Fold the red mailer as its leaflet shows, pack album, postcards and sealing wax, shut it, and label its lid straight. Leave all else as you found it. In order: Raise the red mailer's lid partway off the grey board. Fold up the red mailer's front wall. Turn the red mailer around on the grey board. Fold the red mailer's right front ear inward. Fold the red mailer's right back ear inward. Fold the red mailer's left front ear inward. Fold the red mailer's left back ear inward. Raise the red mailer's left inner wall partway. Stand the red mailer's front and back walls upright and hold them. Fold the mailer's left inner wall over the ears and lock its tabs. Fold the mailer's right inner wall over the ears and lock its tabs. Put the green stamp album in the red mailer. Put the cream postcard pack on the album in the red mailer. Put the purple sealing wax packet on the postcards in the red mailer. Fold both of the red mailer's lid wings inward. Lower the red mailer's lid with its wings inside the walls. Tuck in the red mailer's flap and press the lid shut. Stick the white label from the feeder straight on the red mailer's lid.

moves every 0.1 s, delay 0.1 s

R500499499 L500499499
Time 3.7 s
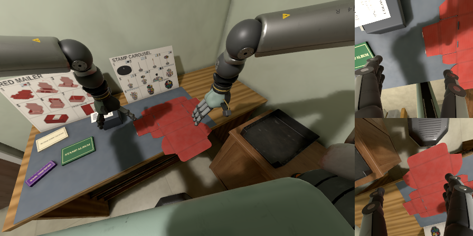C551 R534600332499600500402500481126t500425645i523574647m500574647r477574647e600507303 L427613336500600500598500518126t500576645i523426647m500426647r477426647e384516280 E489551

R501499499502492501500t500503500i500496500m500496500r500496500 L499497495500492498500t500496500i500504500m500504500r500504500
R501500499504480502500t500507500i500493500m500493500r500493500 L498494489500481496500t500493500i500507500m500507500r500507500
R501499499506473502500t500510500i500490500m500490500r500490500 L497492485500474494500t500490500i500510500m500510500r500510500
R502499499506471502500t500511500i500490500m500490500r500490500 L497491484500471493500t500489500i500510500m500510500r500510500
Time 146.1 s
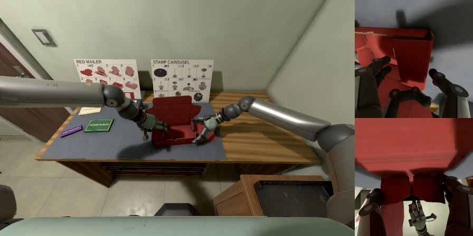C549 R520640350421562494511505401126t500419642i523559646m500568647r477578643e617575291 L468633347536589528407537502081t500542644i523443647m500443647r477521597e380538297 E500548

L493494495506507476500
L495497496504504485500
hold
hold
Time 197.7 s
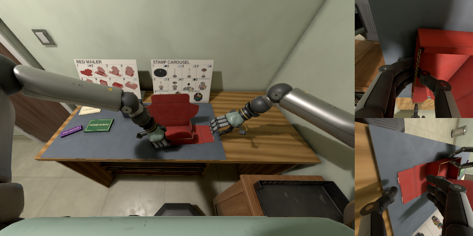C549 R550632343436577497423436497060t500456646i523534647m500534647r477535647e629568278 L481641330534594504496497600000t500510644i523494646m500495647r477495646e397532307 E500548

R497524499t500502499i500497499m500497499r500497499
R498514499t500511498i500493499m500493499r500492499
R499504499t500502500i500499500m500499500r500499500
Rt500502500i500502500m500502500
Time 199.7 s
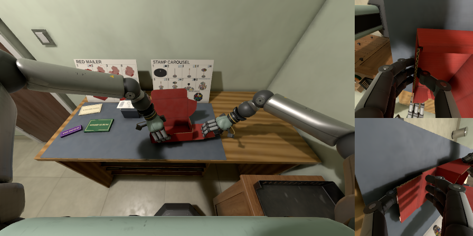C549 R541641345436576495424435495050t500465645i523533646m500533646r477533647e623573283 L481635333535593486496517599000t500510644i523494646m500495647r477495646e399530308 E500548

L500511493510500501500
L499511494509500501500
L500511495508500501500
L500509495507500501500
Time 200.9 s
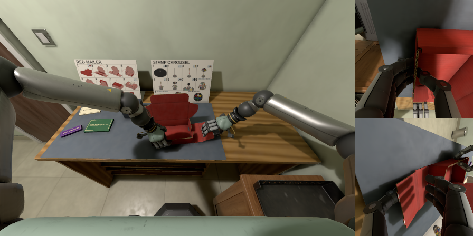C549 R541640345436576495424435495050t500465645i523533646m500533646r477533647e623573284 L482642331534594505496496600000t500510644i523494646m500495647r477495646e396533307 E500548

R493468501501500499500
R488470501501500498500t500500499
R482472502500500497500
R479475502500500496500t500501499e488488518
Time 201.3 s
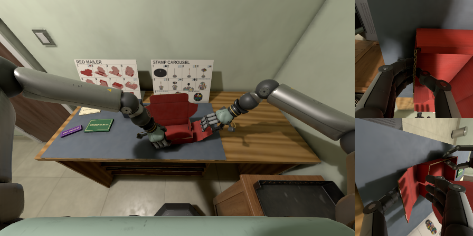C549 R537627346437578496423437495051t500464645i523533646m500533646r477533647e623569285 L482642331534594505496496600000t500510644i523494646m500495647r477495646e396533307 E500548

R476478502500500495500e486482520
R473481501500500494500t500502500e483481521
R471484501501500494500t500503500e480484523
R470487501501500494500e478482523
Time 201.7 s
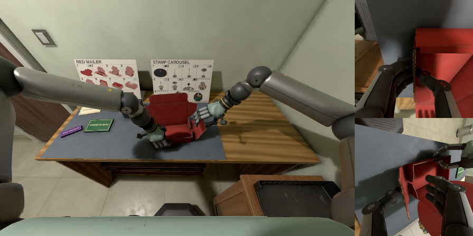C549 R526618347443582496418443495051t500464645i523533646m500533646r477533647e618562293 L481642331534594505495496600000t500510644i523493646m500495647r477496646e396533307 E500548

R469491502501500495500e476485523
R468495502501500495500e474486523
R470500500500500495500t500502500e473488519
R474503499500500496500e476492516
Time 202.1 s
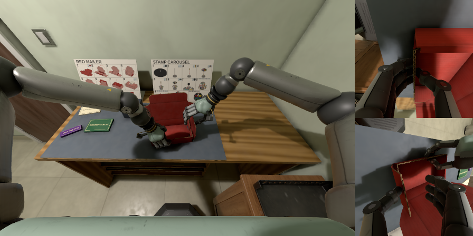C549 R513615348450587496413450494050t500465645i523533646m500533646r477533647e608555302 L482641331534594505495496600000t500510644i523493646m500495647r477496646e396533307 E500548

R484503499e486496510
R496498499e496499503
R505484500e502493499
R512474501e508481495
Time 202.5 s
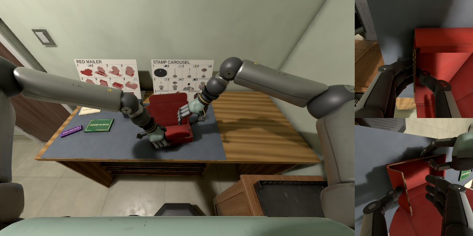C549 R508616348453588496412453494049t500466645i523533646m500533646r477533647e602553306 L482642331534594505495496600000t500510644i523493646m500495647r477496646e396533307 E500548

R524483501500500503500t500501501e519486487
R537497503500500506500e528498479
R548510505499500508500t500499500
R552517506499500509500
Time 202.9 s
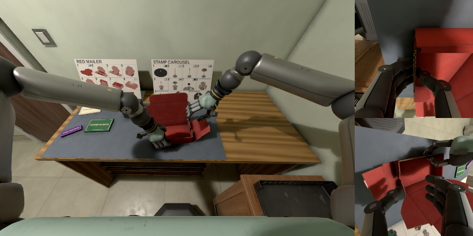C549 R521610349448585497415448494048t500467645i523533646m500533646r477533647e610548301 L482641331534594505495496600000t500510644i523493646m500495647r477496646e397533307 E500548

R554520506499500509500
R552520505500500509500
R549523505499500509500
R544525504499500508500
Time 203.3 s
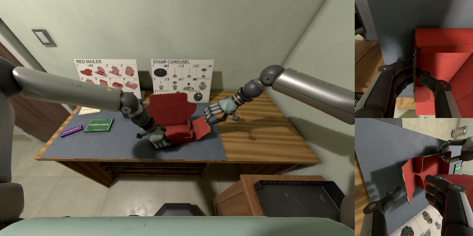C549 R544619352436577496423436495049t500466645i523533646m500533646r477533647e623554289 L481641331534594505495496600000t500510644i523493646m500495647r477496646e396533307 E500548

R534530503500500506500
R521534501500500505500
R509534499
R500529498
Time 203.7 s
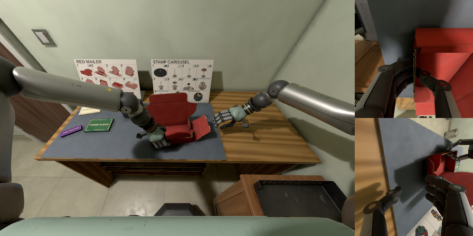C549 R557633354429570495430429495050t500465645i523533646m500533646r477533647e625560285 L481641331534594505495496600000t500510644i523493646m500495647r477496646e396533307 E500548

R497516499
hold
hold
R499499499
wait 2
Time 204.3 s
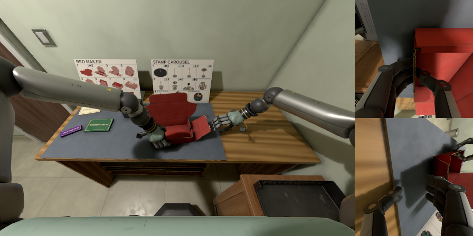C549 R556639354429571495430429495050t500465645i523533646m500533646r477533647e624564285 L481641331534594505495496600000t500510644i523493646m500495647r477496646e396533307 E500548

hold
R500499500
hold
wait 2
R489497504500498500500
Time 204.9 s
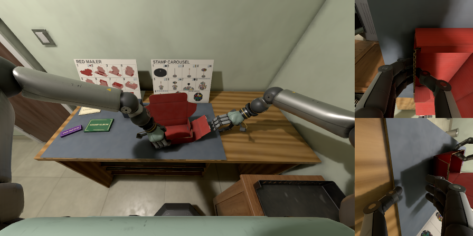C549 R556639354429571495430429495050t500465645i523533646m500533646r477533647e624564285 L481641331534594505495496600000t500510644i523493646m500495647r477496646e396533307 E500548

R479495509500495500500
R475491508500495498500
R477486504501497496500
R478481500501499495500
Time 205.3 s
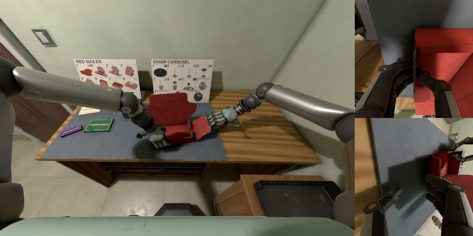C549 R548636357431572491429430491050t500465645i523533646m500533646r477533647e619563291 L481641330534594505496496600000t500510644i523493646m500495647r477496646e396533307 E500548

R478480497501500494500
R476481496501500493500
R474484496501500492500
R473486496501500491500
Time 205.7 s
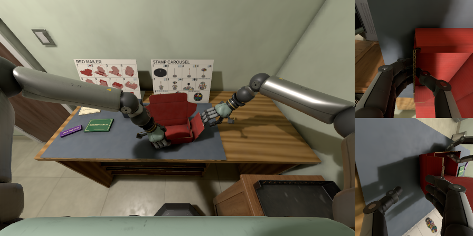C549 R539629356438578492422438490050t500465645i523533646m500533646r477533647e617559294 L481641331534594505495496600000t500510644i523493646m500495647r477496646e396533307 E500548

R472489496501499490500
R471492496502499489500
R470494495502500488500e475487521
R471496495502500486500e468485522
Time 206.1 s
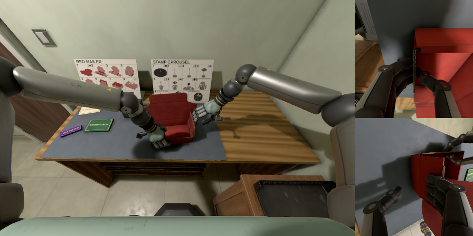C549 R527625355451587493414451488050t500465645i523533646m500533646r477533647e610555301 L481641331534594505496496600000t500510644i523493646m500495647r477496646e396533307 E500548

R472499495502500484500e462480524
R475503496503500483500r500502500e458474522
R479507497503500482500e452470520
R483514497502500483500r500503500e450474517
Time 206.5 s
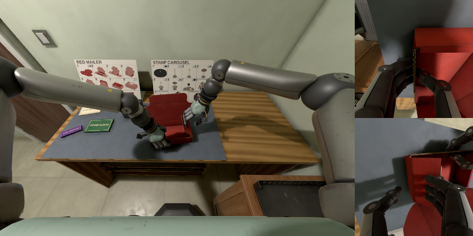C549 R516626353474596497404474487048t500465645i523532646m500532646r477531646e595546310 L481642331534594505495496600000t500510644i523493646m500495646r477496646e396533307 E500548

R487521498502500484500m500502501r500504500e450486515
R493527498502500484500e453495512
R497527498502500486500e455497509
R499516499502500491500m500502500r500500501e473496504
